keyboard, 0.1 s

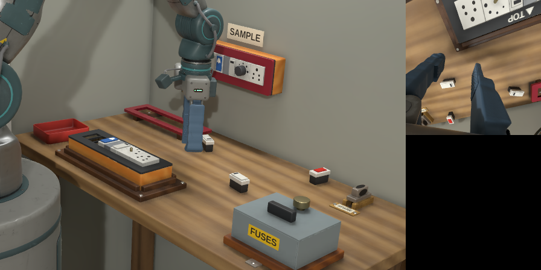R 5 488 1372, -2 100 -1, -14 1 99, 57. Camera 581, 2 33 94, 100 -7 0

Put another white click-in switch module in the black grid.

> d21 f5 s6 q6
